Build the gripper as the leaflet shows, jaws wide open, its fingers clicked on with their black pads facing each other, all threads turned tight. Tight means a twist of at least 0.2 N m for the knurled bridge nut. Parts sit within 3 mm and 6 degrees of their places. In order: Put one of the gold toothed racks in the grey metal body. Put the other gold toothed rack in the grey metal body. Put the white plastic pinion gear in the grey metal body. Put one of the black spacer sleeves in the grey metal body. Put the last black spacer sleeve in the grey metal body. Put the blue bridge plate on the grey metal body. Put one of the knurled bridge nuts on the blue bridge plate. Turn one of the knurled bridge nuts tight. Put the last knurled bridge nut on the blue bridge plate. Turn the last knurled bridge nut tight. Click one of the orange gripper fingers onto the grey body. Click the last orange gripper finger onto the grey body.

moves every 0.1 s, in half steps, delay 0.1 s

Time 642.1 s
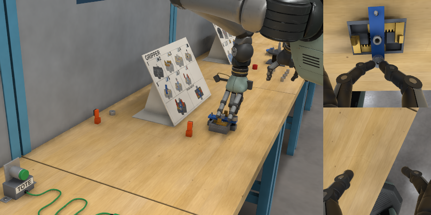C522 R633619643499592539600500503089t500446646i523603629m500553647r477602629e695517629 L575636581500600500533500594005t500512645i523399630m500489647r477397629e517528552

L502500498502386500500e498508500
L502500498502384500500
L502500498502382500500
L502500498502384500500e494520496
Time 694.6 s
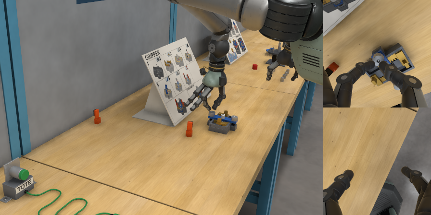C522 R633619643499592539600500503089t500446646i523603629m500553647r477602629e694516629 L555635591499600500579500561005t500512645i523399630m500489647r477399630e512524546

L502500498502384500500
L502500498504384500500e494524496
L502500496504384500500
L502498496502384500500e496512498
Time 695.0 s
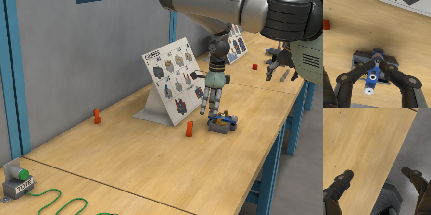C522 R633619643499592539600500503089t500446646i523603629m500553647r477602629e695516629 L555635591500600500505500600005t500512645i523399630m500489647r477399630e510529544

L502498498502382500500
L502500500502386500500e498516500
L502500498502382500500
L500500498502384500500
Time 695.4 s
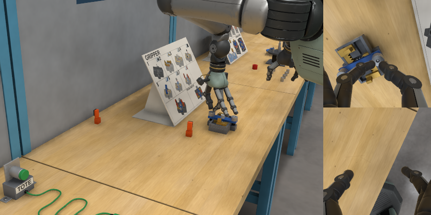C522 R633619643499592539600500503089t500446646i523603629m500553647r477602629e694516629 L555635591500600500435500576005t500512645i523399630m500489647r477399630e509531544

L500500498502384500500e498516498
Re498500500 L500498500504386500500e504494504
L502498500504382500500
L502498498502384500500e502502504
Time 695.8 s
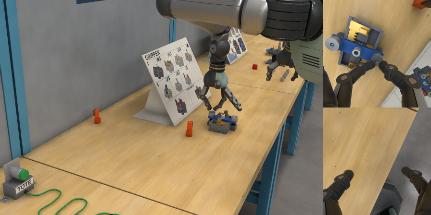C522 R633619643499592539600500503089t500446646i523603629m500553647r477602629e694516629 L555635591499600501400499499005t500512645i523399630m500489647r477399630e509534543

Re502508502 L500500498502386500500e504494504
L500498500502386500500
L500498498502384500500e500506502
L498498498504384500500e500494500
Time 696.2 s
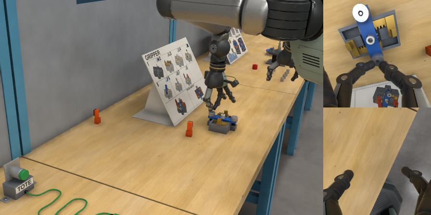C522 R633619643499592539600500503089t500446646i523603629m500553647r477602629e695517630 L555635592500600500445499417005t500512645i523399630m500489647r477399630e509534544

L500498498504386500500
L500500498502382500500
L500500498502392500500e500518500
L500498498502434500500
